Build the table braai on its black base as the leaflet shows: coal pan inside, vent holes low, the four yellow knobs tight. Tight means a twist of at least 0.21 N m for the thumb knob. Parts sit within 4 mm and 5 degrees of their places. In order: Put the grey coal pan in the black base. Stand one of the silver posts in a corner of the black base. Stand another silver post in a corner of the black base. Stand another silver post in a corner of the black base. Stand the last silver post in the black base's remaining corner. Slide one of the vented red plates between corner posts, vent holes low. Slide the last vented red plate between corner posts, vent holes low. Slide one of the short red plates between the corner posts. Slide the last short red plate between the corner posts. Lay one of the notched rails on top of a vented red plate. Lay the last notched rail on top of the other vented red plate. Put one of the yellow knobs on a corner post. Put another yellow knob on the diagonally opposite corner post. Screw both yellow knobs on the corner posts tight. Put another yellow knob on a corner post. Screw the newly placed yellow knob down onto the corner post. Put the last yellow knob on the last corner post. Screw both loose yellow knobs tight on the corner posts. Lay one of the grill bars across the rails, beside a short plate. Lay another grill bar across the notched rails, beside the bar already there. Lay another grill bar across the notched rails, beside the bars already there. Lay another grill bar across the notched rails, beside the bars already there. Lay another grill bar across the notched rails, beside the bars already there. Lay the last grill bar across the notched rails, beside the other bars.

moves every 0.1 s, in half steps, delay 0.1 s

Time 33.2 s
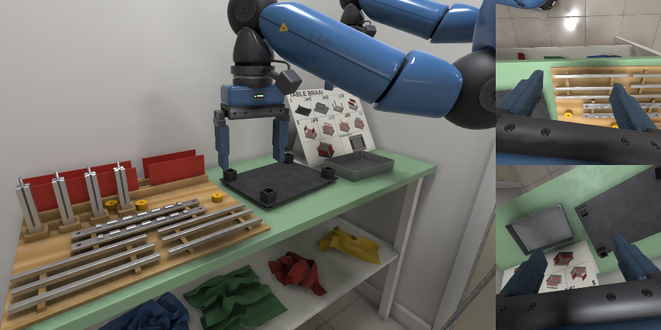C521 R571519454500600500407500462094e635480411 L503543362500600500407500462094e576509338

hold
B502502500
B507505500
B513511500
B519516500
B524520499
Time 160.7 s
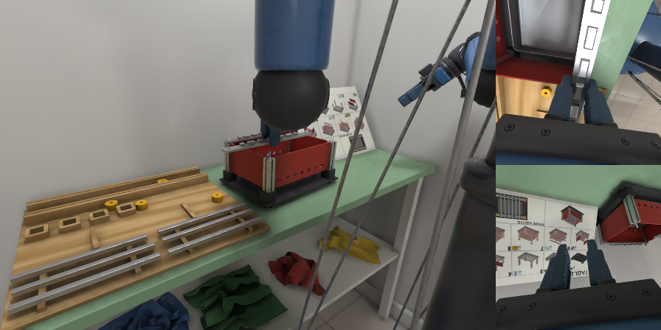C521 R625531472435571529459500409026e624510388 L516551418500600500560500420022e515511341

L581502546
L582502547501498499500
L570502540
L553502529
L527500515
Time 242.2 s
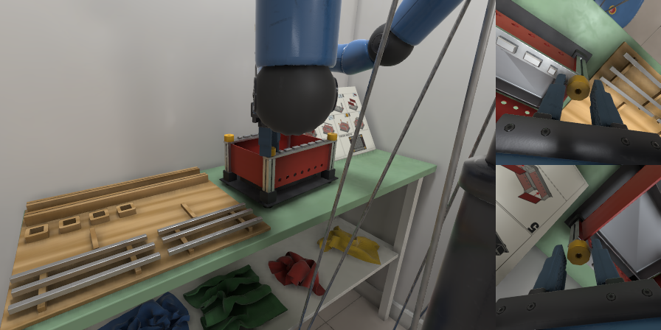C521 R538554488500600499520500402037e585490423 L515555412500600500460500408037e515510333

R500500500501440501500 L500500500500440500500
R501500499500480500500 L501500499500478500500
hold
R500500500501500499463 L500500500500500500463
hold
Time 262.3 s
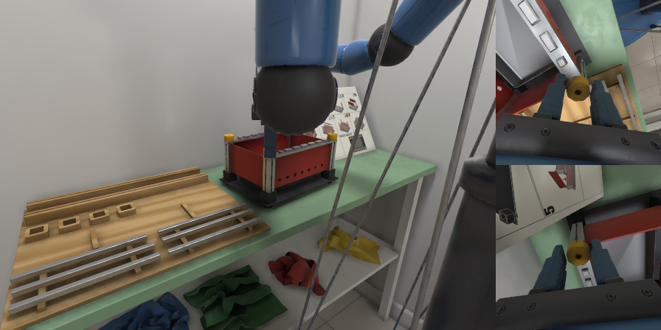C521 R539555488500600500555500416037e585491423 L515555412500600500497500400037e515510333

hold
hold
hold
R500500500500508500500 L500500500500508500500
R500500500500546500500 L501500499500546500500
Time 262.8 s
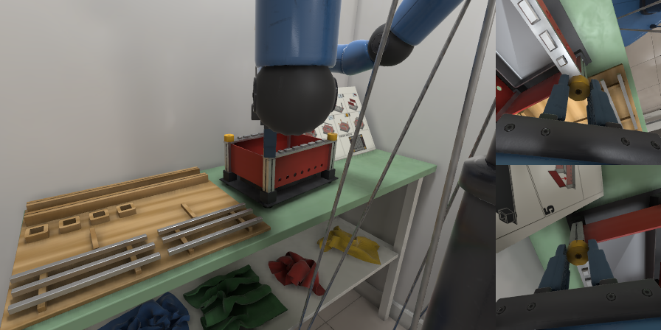C521 R538555488500600500555500416029e585491423 L515555412500600500497500400028e515510333

R500500500500586500500 L501500499500586500500
R500500500500602500500 L500500500500602500500
R500500500500604500500 L500500500500604500500
R500500500500606500500 L500500500500606500500
R500500500500606500500 L501500499500606500500
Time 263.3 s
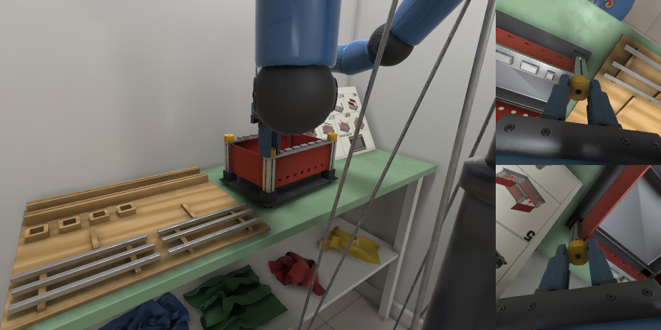C521 R538555488500600500494500400029e585490423 L515555412500600500437500422028e515510333

R500500500500606500500 L501500499499606499500
R500500500500606500500 L500500500499606499500
R500500500501606499500 L501500499499606499500
R500500500501606499500 L501500499500606500500
R501500501501606501500 L501500499500606500500
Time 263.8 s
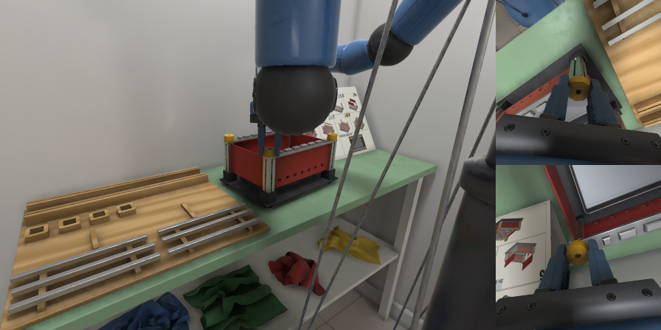C521 R538555488500600500408500462029e585490423 L515555412500600500402500522028e515510333

R501500501501604501500 L500500500499606499500
R501500501501606499500 L499500499499606499500
R500500500501606499500 L500500497500606500500
R500500500501606499500 L501500499500606500500
R500500500501606499500 L500500500500604500500
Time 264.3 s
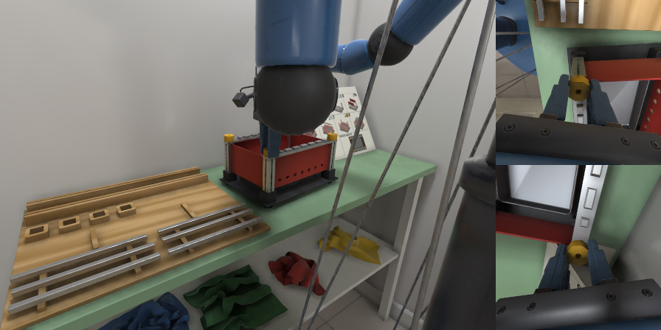C521 R538555488500600500413500550029e585490423 L515555412500600500458500591028e515510333

R501500501500606500500 L500500500499606501500
R501500501500604500500 L500500500499606501500
R500500500501606499500 L499500499500606500500
R500500500501606499500 L499500499500606500500
R500500500500606500500 L500500500499606501500
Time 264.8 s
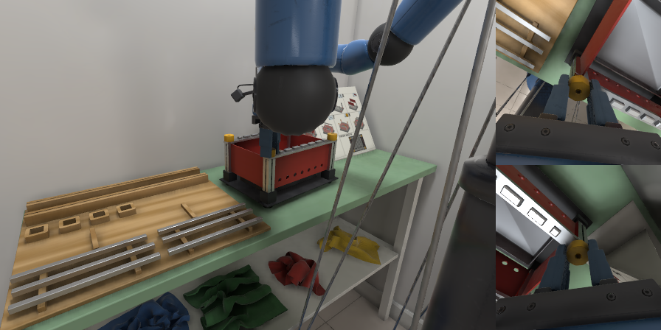C521 R538555488500600500506500600029e585490423 L515555412500600500563500578028e515510333

R501500501500598500500 L500500500499598501500
R501500501500560500500 L500500500500560500500
R501500501500522500500 L500500500500520500500
hold
hold
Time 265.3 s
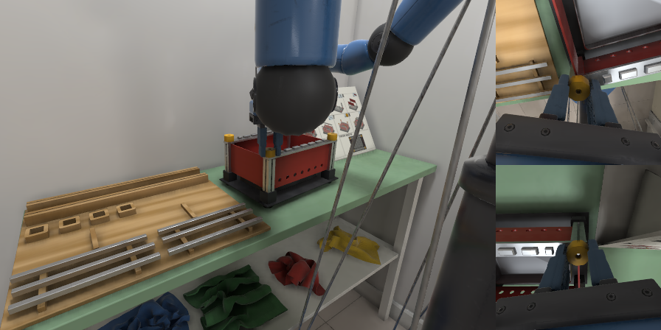C521 R538555488500600500567500574029e585490423 L515555412500600500598500522028e515510333

R500500500500498500510 L500500500500500500510
R500500500500498500508 L500500500500500500509
hold
hold
hold
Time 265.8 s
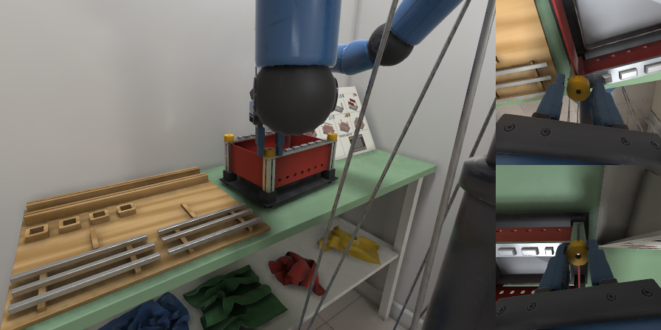C521 R538555488500600500567500574029e585490423 L515556412500600500598500522038e515510333

hold
R500500500500494500500 L500500500500492500500
R500500500500464500500 L500500500500456500500
R500498500500430500500 L500500500500416500500
R500498500500416500500 L500498500500398500500
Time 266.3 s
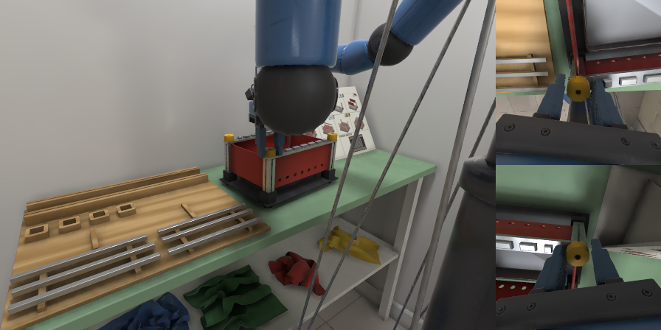C521 R539555488500600499551500586037e585490423 L515556412500600500590500544037e515510333

R500500500500414500500 L500498500500396500500
R501500499500414500500 L500500500499396501500
R501500499500414500500 L501500499499394501500
R500500500500414500500 L501500499500394500500
R500500500500414500500 L500500500500396500500
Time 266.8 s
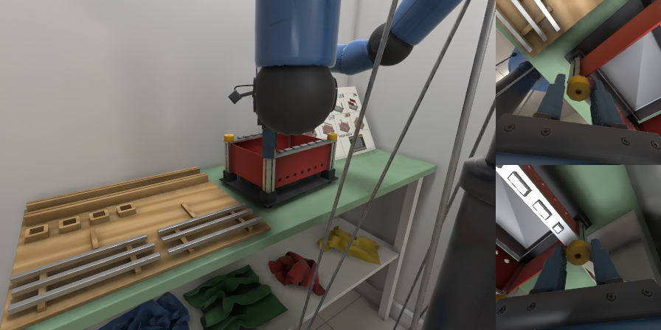C521 R539555488501600500472500596037e585490423 L515556412500600500511500599037e515510333

R500498500501414501500 L500500500500394500500
R500498500500414500500 L500500500500394500500
R500500500500414500500 L500498500500396500500
R500500500500414500500 L500498500500396500500
R500500500500414500500 L500500500500394500500
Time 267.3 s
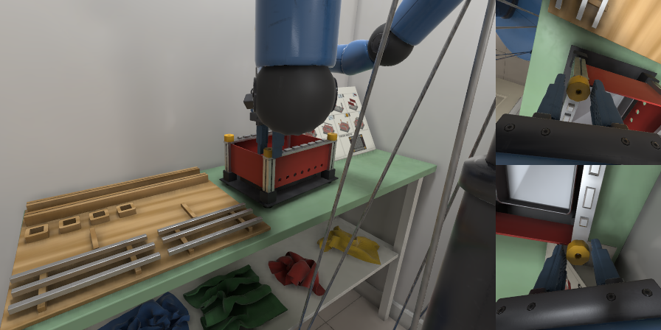C521 R539555488500600500410500544037e585490423 L515555412500600500422500562037e515510333

R500498500500414500500 L501500499500396500500
R500498500500414500500 L501500499500396500500
R501500499500414500500 L500500500500396500500
R500500500500414500500 L500500500500394500500
R500500500500414500500 L500498500500394500500
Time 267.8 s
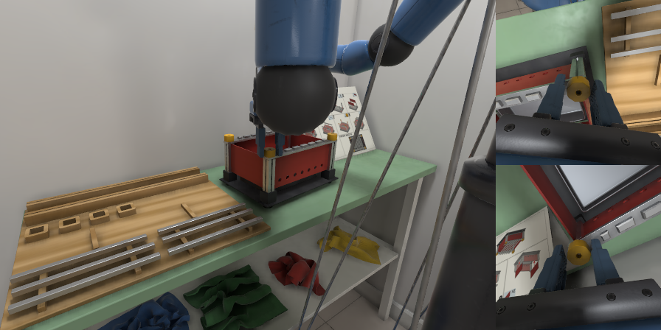C521 R539555488500600500407500463037e585491423 L515556412500600500406500467037e515510333

R500500500500412500500 L500498500500396500500
R499500499500414500500 L500500500500396500500
R499498499500414500500 L500500500500394500500
R500498500500414500500 L499500499500394500500
R500500500500414500500 L499500499500396500500
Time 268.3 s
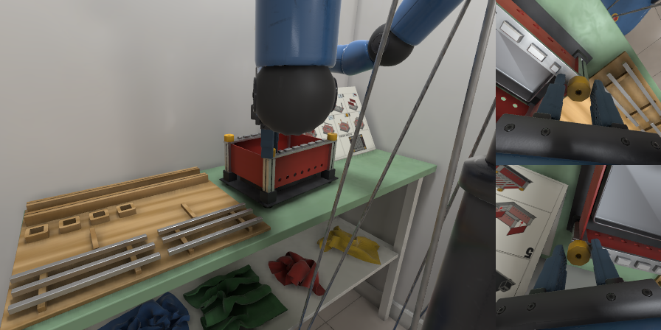C521 R538555488500600500465500406037e585491423 L515556412500600500478500402037e515510333

R501500499500414500500 L501500499500396500500
R501500499500414500500 L501500499500394500500
R500500500500414500500 L500498500501394501500
R500498500500414500500 L500498500501396501500
R500498500500420500500 L500500500500402500500
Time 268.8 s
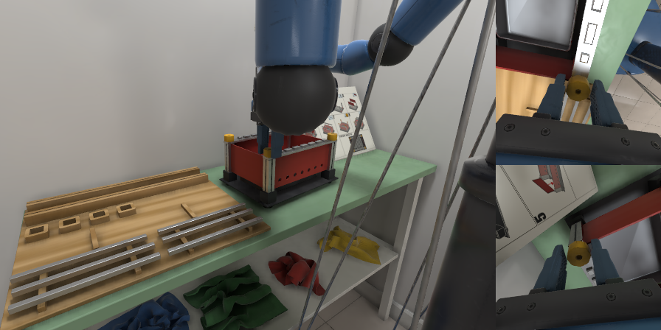C521 R539555488500600500545500411037e585490423 L515555412500600500571500429037e515510333

R500500500500450500500 L500500500500440500500
L500500500500480500500
R500500500501498501500
R500498500501500501463 L500500500500500500463
R501500499500500500500
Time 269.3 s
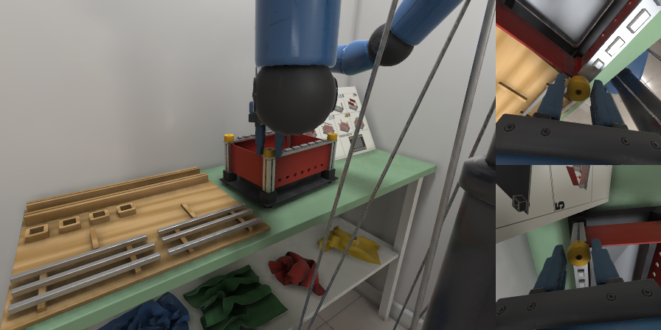C521 R539555488500600500570500429037e585491423 L515556412500600500592500460037e515510333

hold
hold
hold
R500498500
R500498500500508500500 L500498500500508500500
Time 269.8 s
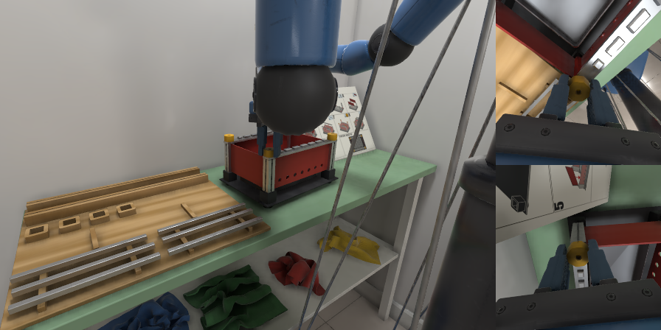C521 R539555488500600500570500429029e585491423 L515556412500600500592500460029e515510333

R500498500500546500500 L500498500500546500500
R500498500500584500500 L500498500500586500500
R500498500500602500500 L500498500500602500500
R500498500500606500500 L501498499500604500500
R500498500500606500500 L501498499500604500500
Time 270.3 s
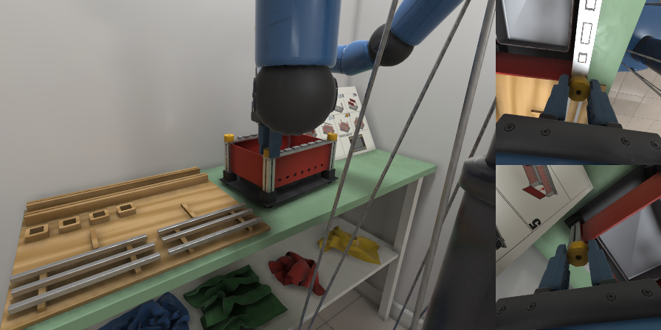C521 R539555488500600500523500403029e585491423 L515556412500600500558500418029e515510333

R500498500500606500500 L500500500500606500500
R500498500500604500500 L500500500500606500500
R500498500500604500500 L501500499500606500500
R500498500500606500500 L501500499500606500500
R501498501500606500500 L501500499500606500500
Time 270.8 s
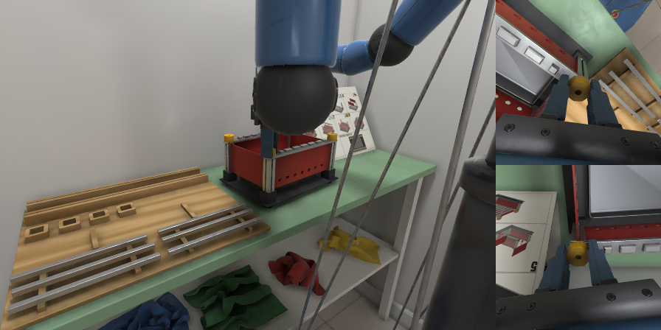C521 R539555488500600500430500428029e585491423 L515556412500600500461500408029e515510333

R501500501501606499500 L500500500499606499500
R501500501501606499500 L500500500499606499500
R501500501500606500500 L501500499500606500500
R501500501500606500500 L501500499500606500500
R501500501500606500500 L501500499500606500500
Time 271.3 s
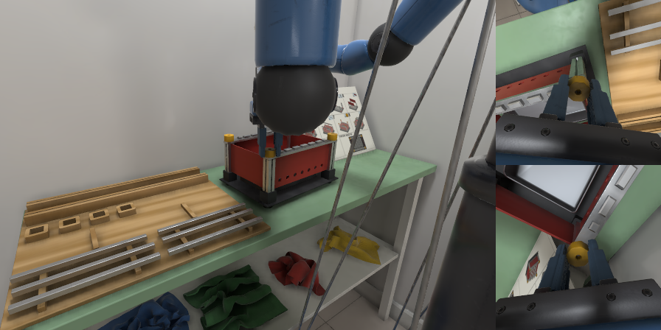C521 R538555488500600500402500521029e585490423 L515556412500600500401500484029e515510333

R501500501500606500500 L501500499500606500500
R501500501500608500500 L500500500500606500500
R503500500500608500500 L500500500500608500500
R501500499500608500500 L500500500500610500500
R500500500500610500500 L500500500500608500500
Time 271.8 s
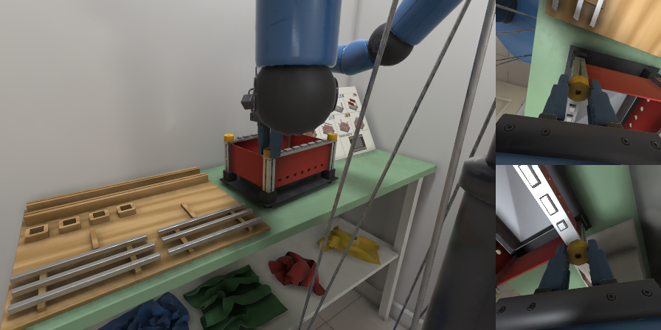C521 R539555488500600500475500597029e585490423 L515556412500600500441500581029e515510333

R500500500501608499500 L500500500500608500500
R500500500500602500500 L500500500500602500500
R499500501500564500500 L501500499500564500500
R501500501500524500500
L501500499500506500500
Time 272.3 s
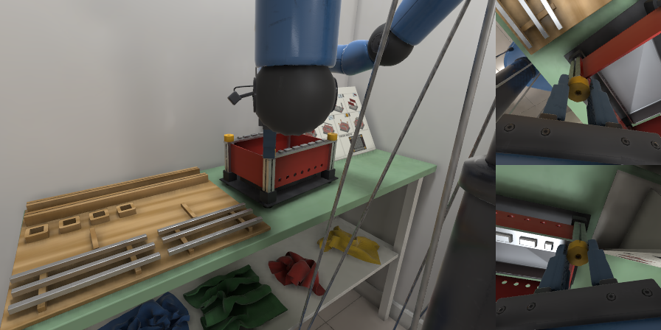C521 R538555488500600500550500587029e585490423 L515556412500600500514500599029e515510333

hold
R501500501500502500510 L500500500500502500510
hold
hold
hold
hold
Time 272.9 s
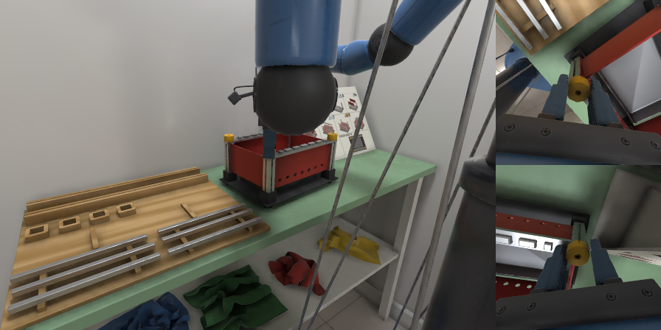C521 R539555488500600500551500586039e585490423 L515556412500600500515500599038e515510333

hold
R500494497 L500494500
R500474497 L499472499
R504454499 L496452499
R517460494 L486458494
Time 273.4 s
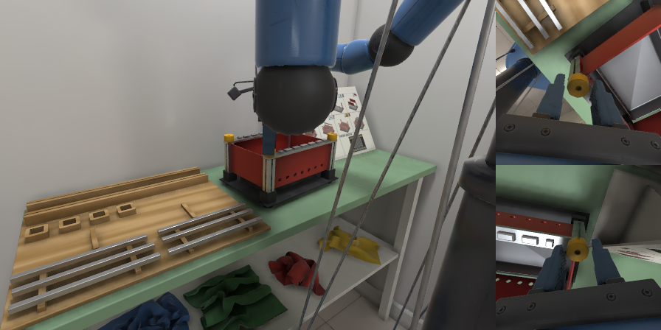C521 R539552488500600500551500586038e585491423 L515552412500600500516500599038e515510333

R530478490 L473476493
R539498486 L460496489
R542508486 L455508489
R530508490 L472508492
L491504497
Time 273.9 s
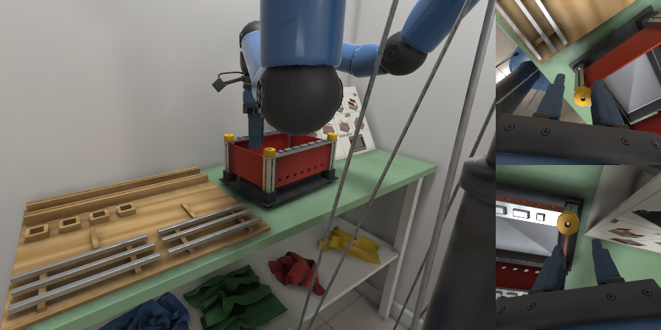C521 R548549485500600500551500586038e591496418 L506549409500600500516500599038e517510333

hold
L500500500
B500499501
B499499509
B497499525
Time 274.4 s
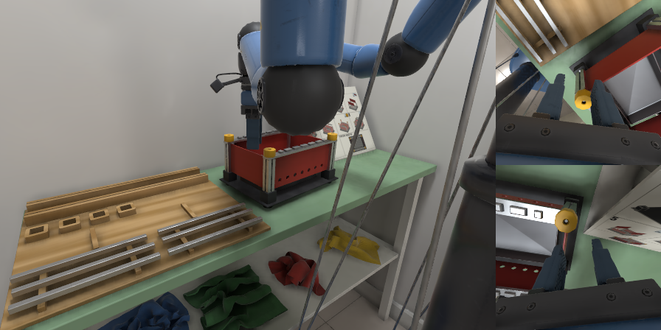C521 R548549485500600500551500586038e591496418 L505549409500600500516500599038e517510333

B495499541
B493499553
B492499561
B492499563
B493498558
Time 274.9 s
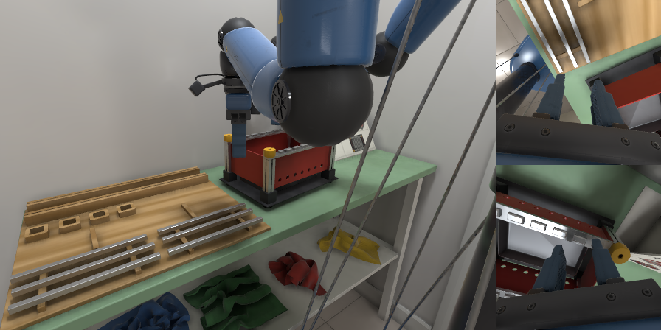C521 R523549474500600500534500594038e580496417 L496549392500600500497500600038e521510321

B495498549
B496499535
B498500517
hold
hold
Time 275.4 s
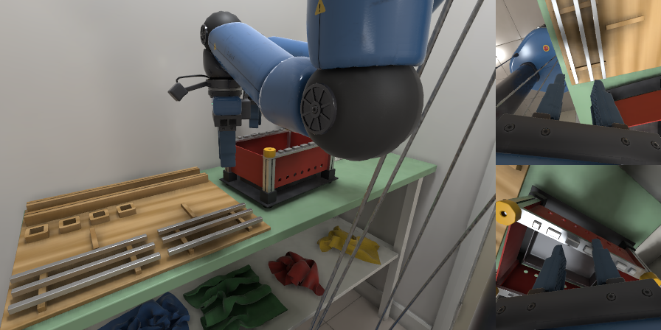C521 R507549465500600500521500598038e569496415 L491549380500600500484500599038e526510311

hold
hold
hold
R502498499500460500500 L486518498500492500479
R500500500500420500500 L468540498500484500500
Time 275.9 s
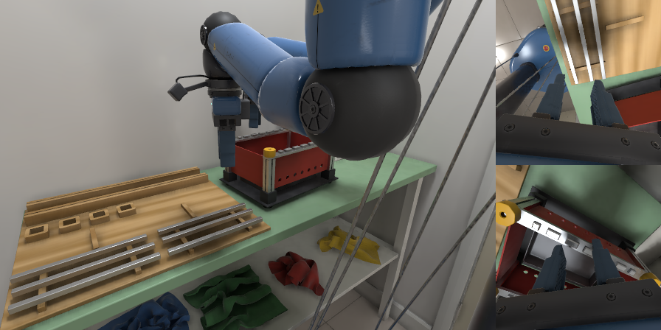C521 R507549465500600500517500598038e569496415 L490549380500600500483500599038e526510311

R500500500500406500500 L453556499500478500500
R498500501500404500500 L445564499500476500500
R500500500500404500500 L443566498501474502500
R500500500500406500500 L443566498501472502500
R500500500500406500500 L445566497501474502500
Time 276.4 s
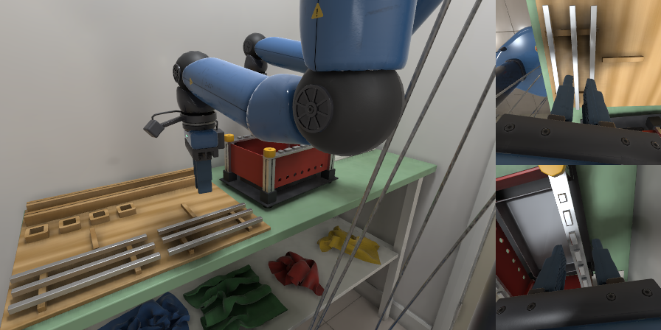C521 R507549465500600500434500575038e569496415 L477566379501600500461500592017e525510315

R503498501500410500488 L447562498501476502500
R522498511505436497500 L457550499499480503500
R544498525512464496500 L469534500499486503500
R559496533516472496500 L484516499500492500500
R566494536519472497500
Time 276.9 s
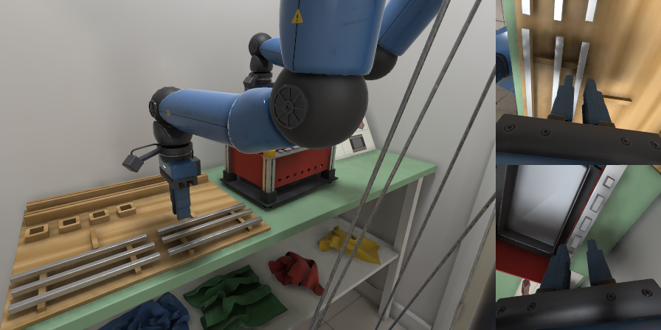C521 R514548469501600506403500523026e572498414 L465580379500600500445500584017e520511322

R568494537521472496500
R569494534521470498500
R569496530520470499500
R565496527520470499500 L500500500
R564494524521470501500
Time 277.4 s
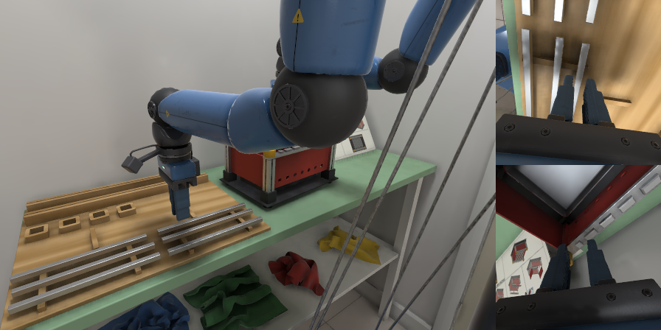C521 R532547478498597525400500494026e586505407 L465580379500600500445500583017e520511322

R565494521521470503500
R565494518521470505500
R565494514521470505500
R564494510521470505500
R563494508520470508500
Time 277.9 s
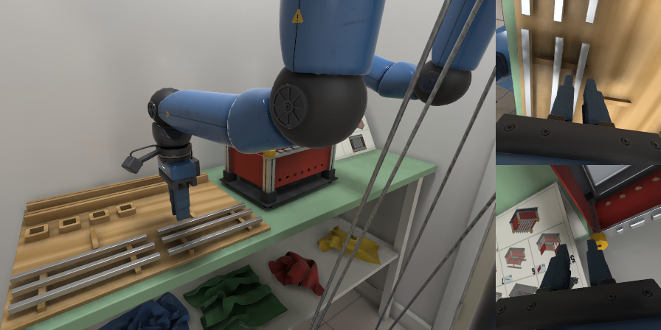C521 R551545483485590541406500465026e601510395 L465580379500600500445500583017e520511322

R563492504518470509500
R563492500518470509500
R563494497517470512500
R563494492517468512500
R562492489515468512500
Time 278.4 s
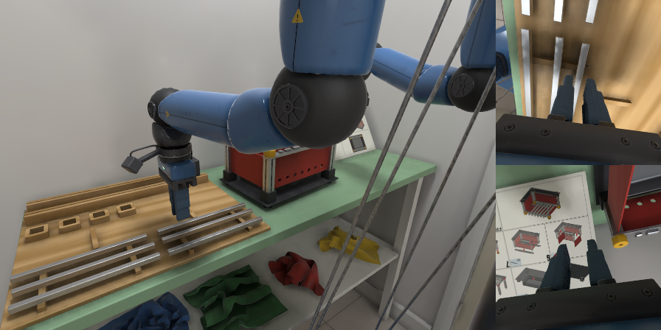C521 R568543483463580547421499439026e609511380 L465580379500600500445500583017e520511322

R563494486515470512500
R562494482514470513500
R561494478512470514500
R562492475513470516500
R562492473513470516500
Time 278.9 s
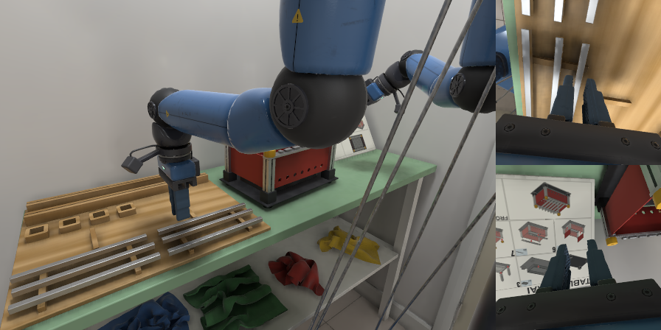C521 R584542479442568544439499421026e607510374 L465580379500600500445500583017e520511322

R562492468511468517500
R560492467508470516500
R551494472505474513500
R538496478503480510500
R519498488
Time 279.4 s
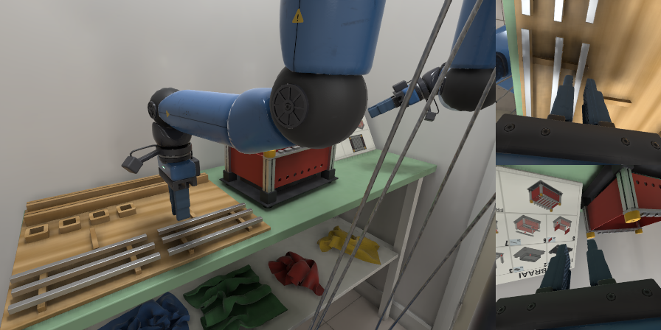C521 R600539471422553532463500407026e607511383 L465580379500600500445500583017e520511322

R504498495500496500500
R499500498500498500500
hold
hold
hold
hold
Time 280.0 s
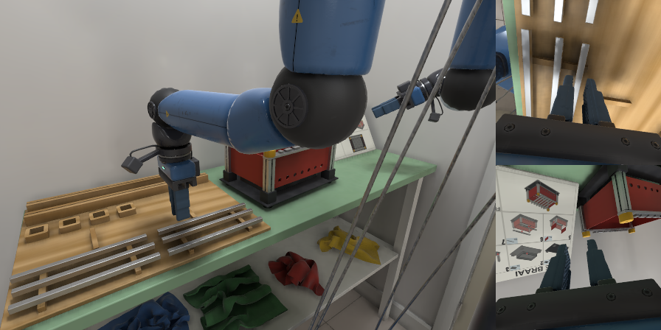C521 R603539469419551528467500405026e608511385 L465580379500600500445500583017e520511322

R498502501 L499500498
hold
hold
hold
L522510513
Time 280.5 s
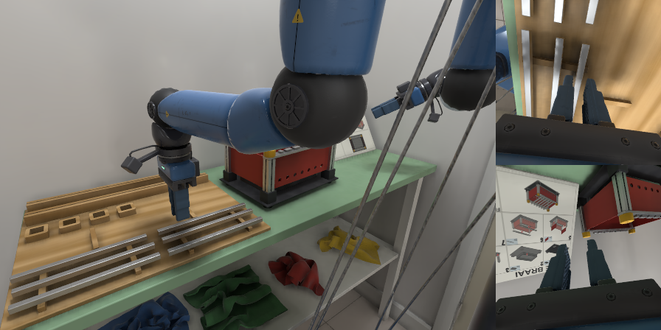C521 R603539469419551528468500405026e608511385 L465580379500600500445500583017e520511322

L544522529
L545530531
L538528526
L530522519
L520516512
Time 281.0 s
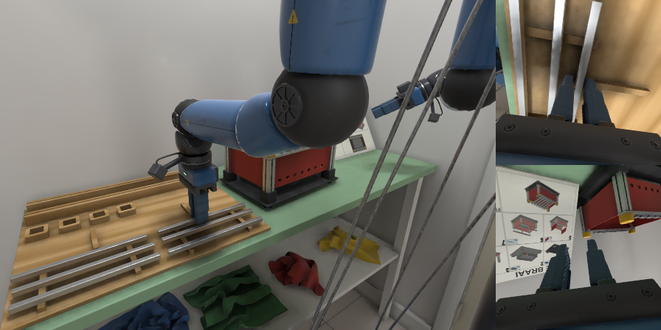C521 R603539469419551528467500405026e608511385 L475586385500600500445500583017e520511322

R499498498 L510508506
hold
hold
L500498500500500500483
hold
hold
